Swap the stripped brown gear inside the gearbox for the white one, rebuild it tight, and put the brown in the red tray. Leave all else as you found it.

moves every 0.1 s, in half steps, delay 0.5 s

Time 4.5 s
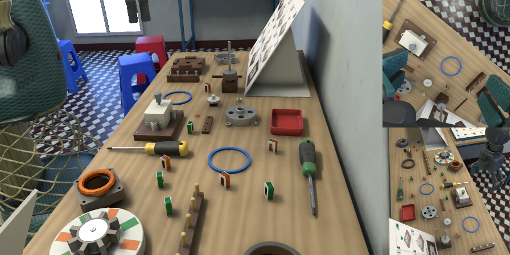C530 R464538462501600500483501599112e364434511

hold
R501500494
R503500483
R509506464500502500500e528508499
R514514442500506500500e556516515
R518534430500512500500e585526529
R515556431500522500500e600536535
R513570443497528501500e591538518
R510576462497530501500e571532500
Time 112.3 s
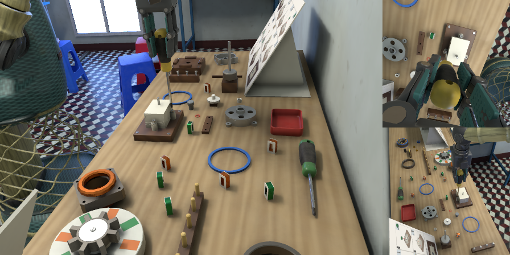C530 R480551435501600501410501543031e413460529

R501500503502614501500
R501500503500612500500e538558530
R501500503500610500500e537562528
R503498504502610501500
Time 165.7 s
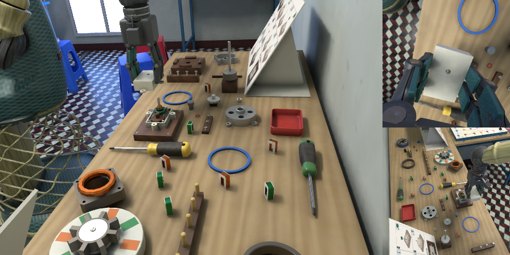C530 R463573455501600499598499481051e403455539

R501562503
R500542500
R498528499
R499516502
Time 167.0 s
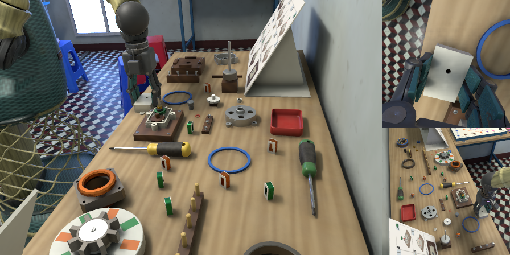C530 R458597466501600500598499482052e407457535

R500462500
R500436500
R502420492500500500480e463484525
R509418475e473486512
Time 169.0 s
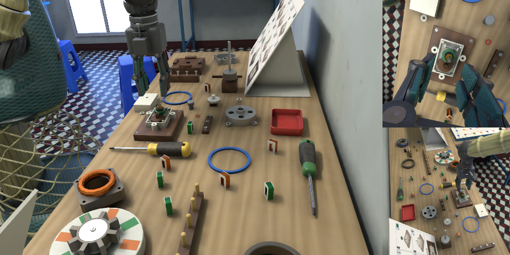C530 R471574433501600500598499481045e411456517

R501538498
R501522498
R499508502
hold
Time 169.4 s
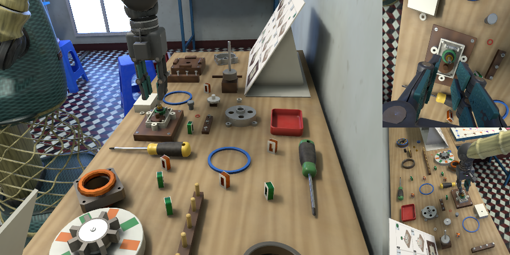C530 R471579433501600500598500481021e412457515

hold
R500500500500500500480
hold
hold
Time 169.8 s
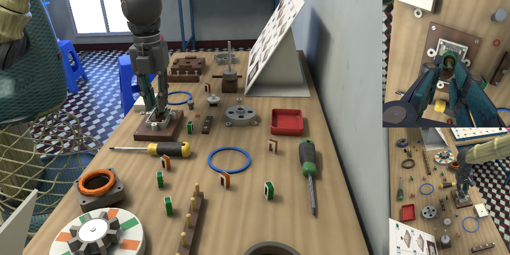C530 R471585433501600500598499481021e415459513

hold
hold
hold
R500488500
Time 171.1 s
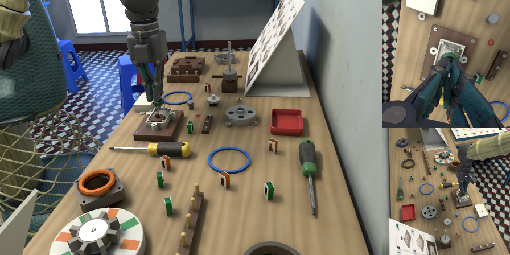C530 R471576434501600500598499481005e411456516

R463502587e458490571
R469506577e464494560
R478522556e480498537
R485532535e497504517
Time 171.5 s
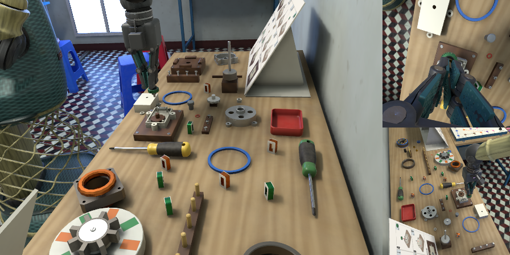C530 R465574447501600500598499481005e404453529

R494532515
R497522505
R499512502
hold
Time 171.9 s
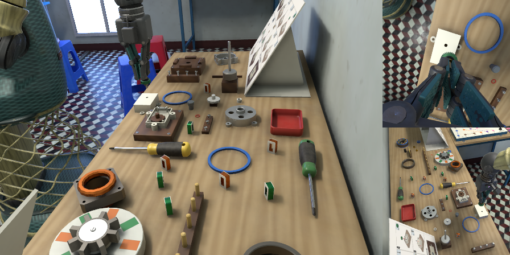C530 R459576463501600499598499481005e396452542

hold
R500498500
hold
hold
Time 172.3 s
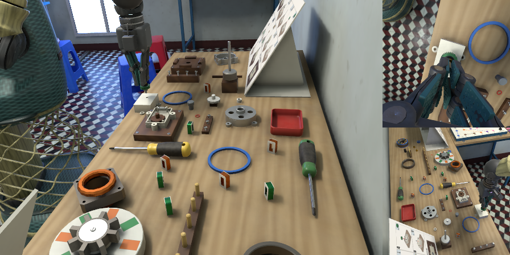C530 R458581465501600500598500481005e398453541

R500506500
R501512498
R501516498
R500516500
R497514501
R498512499
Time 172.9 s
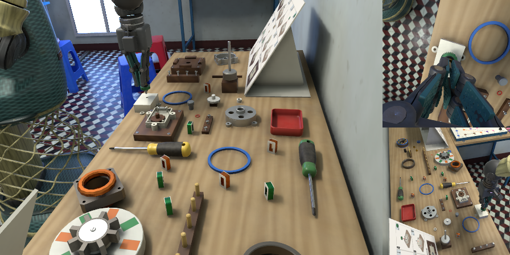C530 R458582465501600500598499481005e398453541

R500508500
hold
hold
hold
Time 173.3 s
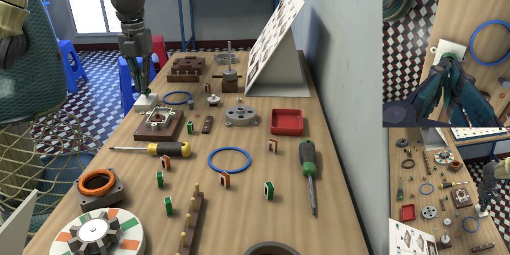C530 R458585465501600500598499481005e400454540

hold
R500498500500500500514
hold
hold
hold
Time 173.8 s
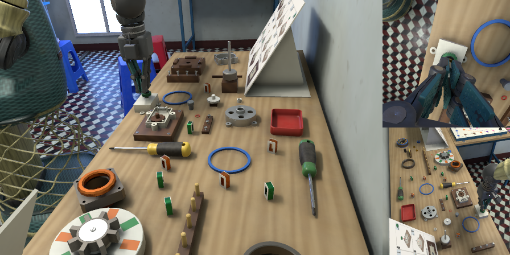C530 R458586465501600500598499481005e401454539

R500498500
R500488500
R499474502
R499456502
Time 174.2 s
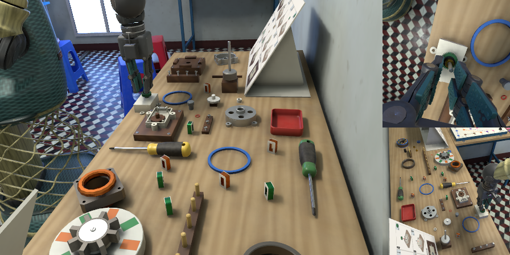C530 R458586465501600500598499481020e401454539

R502448497498500499524
R506456485
R512472470
R523488446
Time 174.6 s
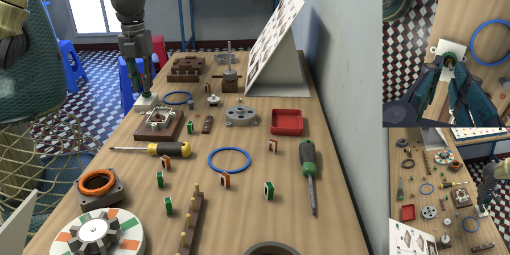C530 R458583465501600500598499481020e399453540

R530498430e541508443
R535502416e547512432
R536502415e544514428
R533502420e539516435
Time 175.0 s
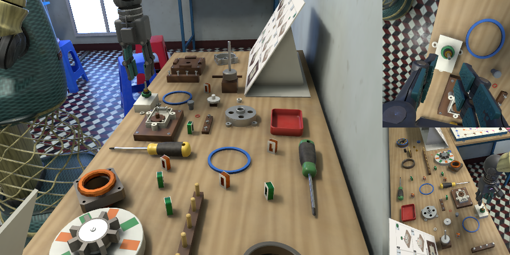C530 R459574462501600499598499481044e396451540

R529508436e533516445
R520522456e530516457
R512530475e525514471
R504528489e516510484
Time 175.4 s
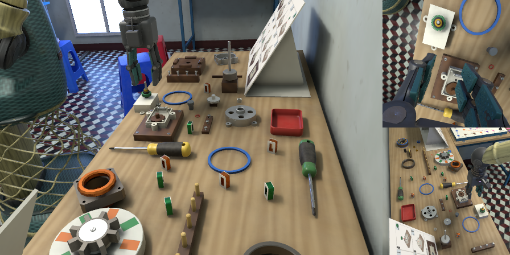C530 R466574445501600500598499481044e405454526

R501518498e508506493
Re503502499
hold
hold
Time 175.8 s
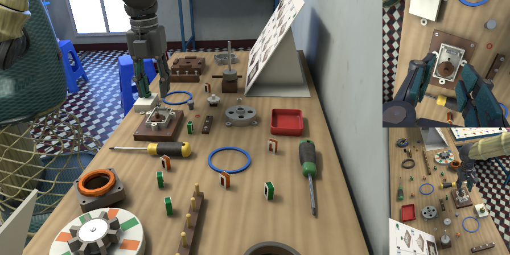C530 R471578434501600500598499481044e412457516

R500510500500500500479
R500522500
R501536498
R500544500
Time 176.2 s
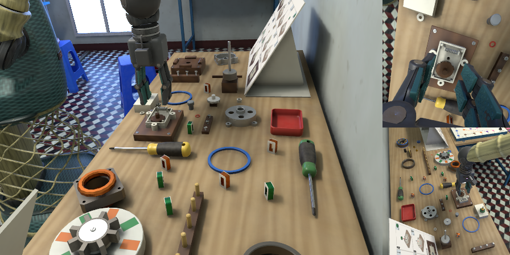C530 R471581434501600500598499481044e413458516

R500536500
R500522500
hold
R499502502
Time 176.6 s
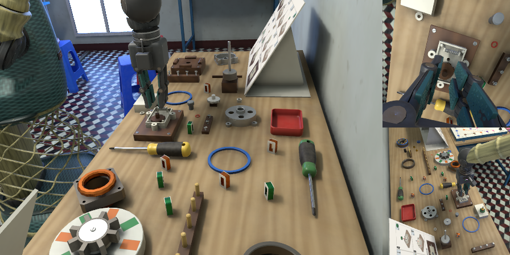C530 R472585434501600500598499481023e415459514

hold
R499500502500500500477
hold
R500498500
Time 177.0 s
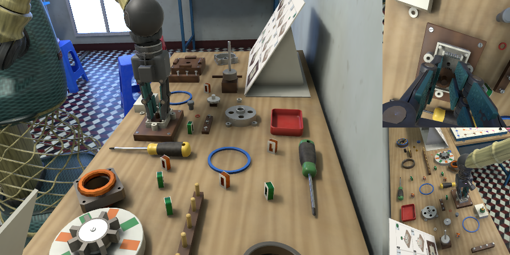C530 R472591434501600500598499481023e417461512

hold
hold
hold
R500488500
R499476502
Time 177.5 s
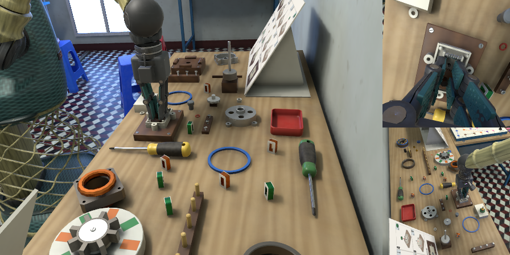C530 R472591434501600500598499481010e417461512

R497458501
R495450502503500499500
R485460506510500499500
R474478511520500497500e467474465
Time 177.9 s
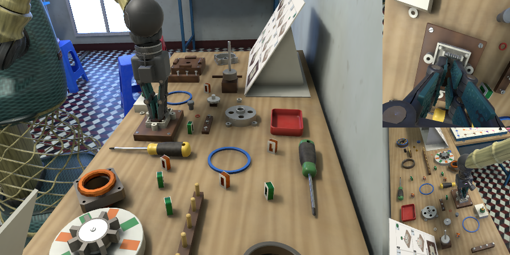C530 R472590434501600500598499481010e417460512

R457492515531500494500
R444498519542500491500
R436502521548500492500
R437510522548500492500
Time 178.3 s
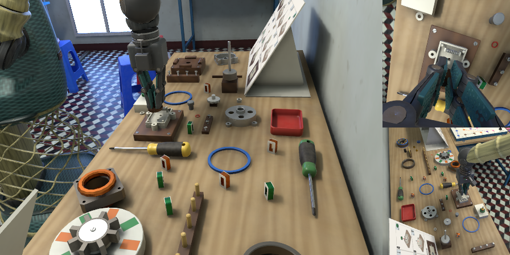C530 R470581434502600503598499481010e412456513

R451532518538500494500
R464550515527500497500
R480556507514500499500
R491552504505500498500
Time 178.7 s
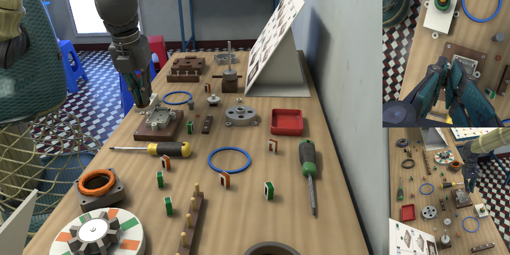C530 R459581438507595530598499481010e399449493

R496536503
R500522500500500500500
R500510500
hold
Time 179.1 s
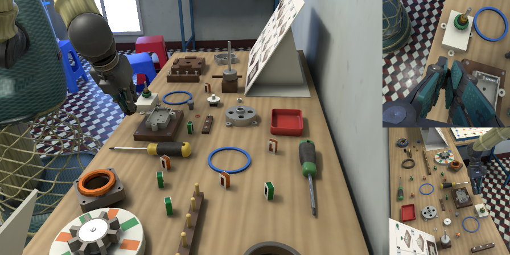C530 R451590441509587549598500481010e394450473

hold
R499500502500500500514
hold
hold
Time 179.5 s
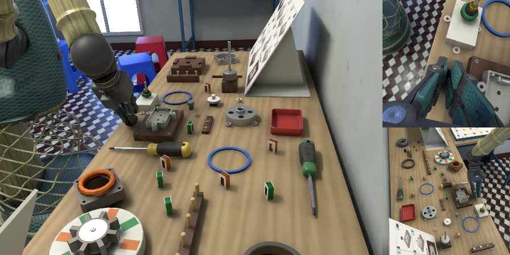C530 R451596441510586550598500481010e396453469

R500498500
R499492497
R498484492
R497468489e492490518
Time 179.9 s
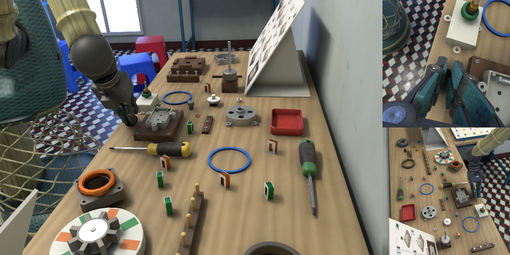C530 R451596441510586550598500481024e396453469

R499448490
R506444497497494501532
R513458505495486502500
R529478514492476502500
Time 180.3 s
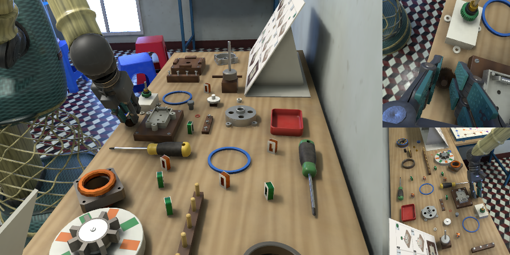C530 R451594440510586550598500481024e396452469

R547494522488462500500
R561500527484448500500
R572500531480440498500
R577500534479438493500
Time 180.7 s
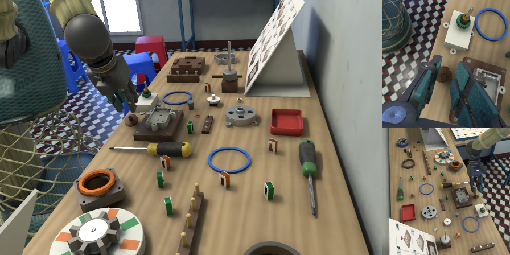C530 R452584439507587548599500486045e394449476

R579500535480436491500
R577498534481436489500
R580500533482436488500
R578500532484436484500e521510537
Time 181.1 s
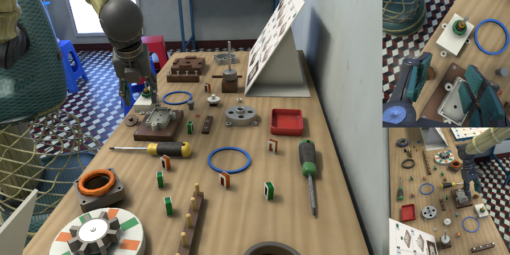C530 R464583444491592538598500522056e402452484

R577498534486436481500
R576498533487440482500
R567500528491446483500
R558502523495454484500
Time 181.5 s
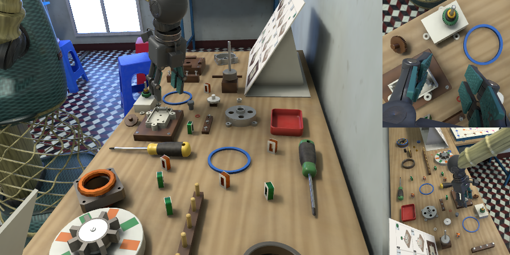C530 R481583451485597517576500564056e409456493

R545500518497464485500
R532498513497474489500
R519498511499484493500
R510498506500492496500
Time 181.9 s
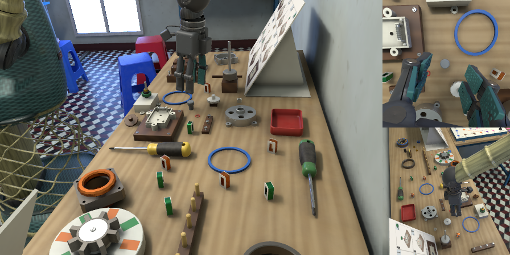C530 R497583458493600503540500591056e413457498

hold
hold
R500500500500500500500
R500500500
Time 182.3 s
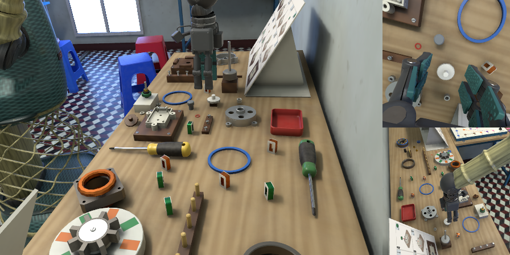C530 R505583462500600500520500598056e413458495

hold
R499500502500500500467
R499510502
R500524500
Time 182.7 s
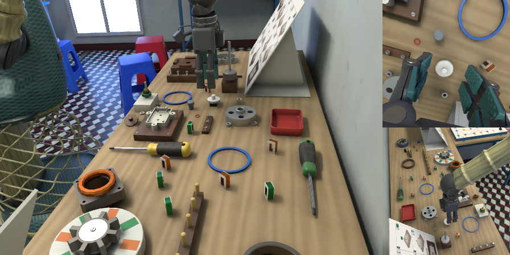C530 R506583462501600500519500598056e412458495

R500542500
R500548500
R500540500
R500526500
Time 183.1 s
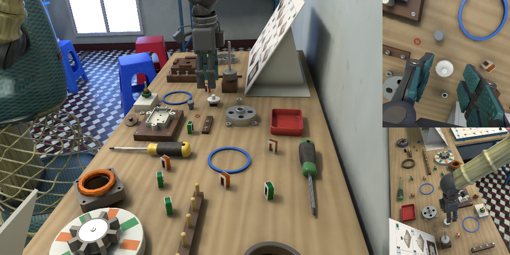C530 R506584462501600500519500598027e413458495

R499510502
hold
hold
R498500499500500500477
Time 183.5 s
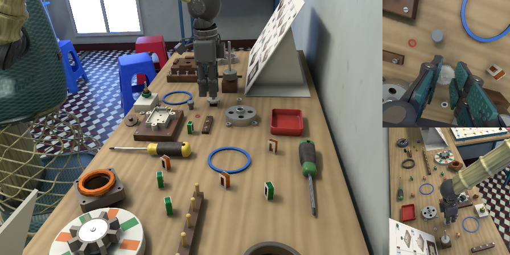C530 R506593462501600500519500598023e417462493

hold
hold
hold
hold
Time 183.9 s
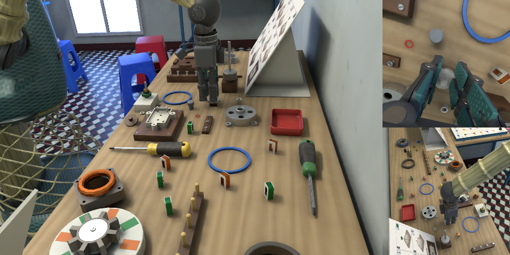C530 R506594462501600500519500598023e418462493

hold
R499486502
R499472502
R498450499498504499500
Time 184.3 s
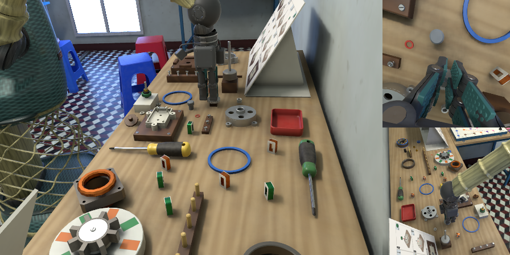C530 R506594462501600500519499598010e418462493

R494436494500510500500
R482436488500524500500
R469448478500540500500
R453470465499558502500
R443488455499574502500
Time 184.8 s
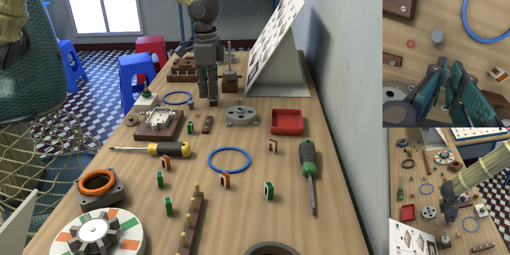C530 R506591462501600500519500598010e415460494

R439498450500582500500
R437500449500584500500e500498541
R434500450499584502500e505504544
R436500451499584502500e508506539
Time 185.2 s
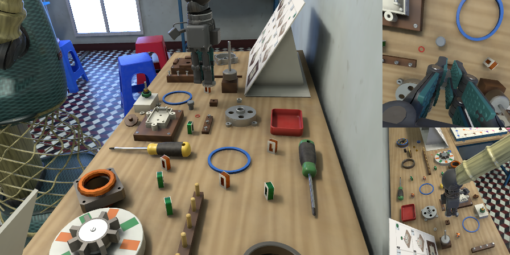C530 R501578458502600500541499591010e409454499

R441498454500578500500e509506533
R447498459500568500500
R457502467499554502500
R468508475499542502500
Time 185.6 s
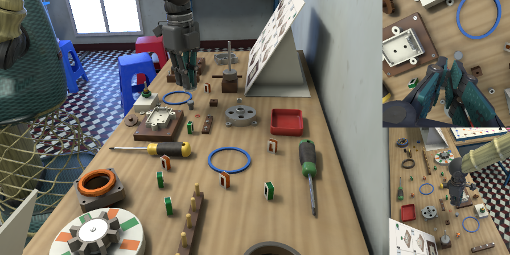C530 R487578447502600500586499551010e408454507

R481526485499526502500
R490538492500512500500
R497538496500504500500
R498526499
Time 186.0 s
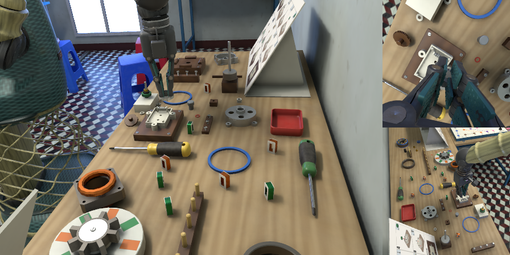C530 R475578437502600500600498498010e409455513

R499512502
hold
hold
R500504500
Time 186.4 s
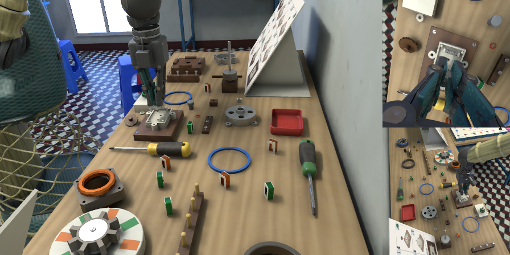C530 R472584434501600500598499481010e413457511

R500510500
R500514500
R500514500
R500512500
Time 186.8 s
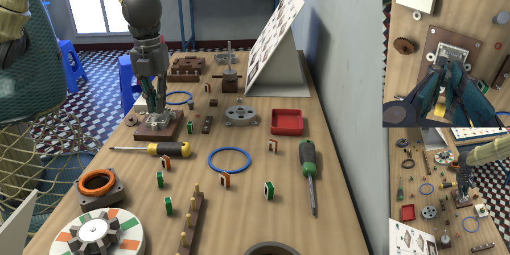C530 R471587434501600500598499481010e414458511

R499512502
hold
hold
hold
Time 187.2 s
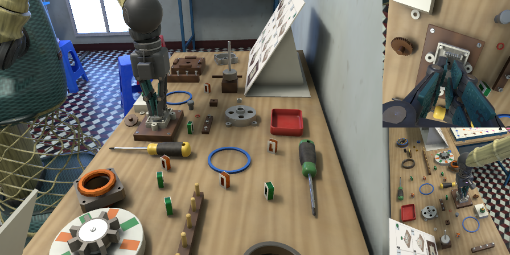C530 R472589434501600500598499481010e415459510

R500498500500500500512
hold
hold
hold
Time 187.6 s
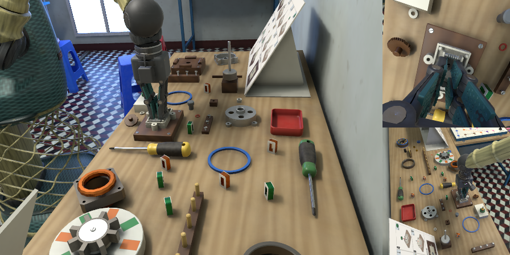C530 R472591434501600500598499481010e415459509

R499494502
R499484502
R499466502
R497444505
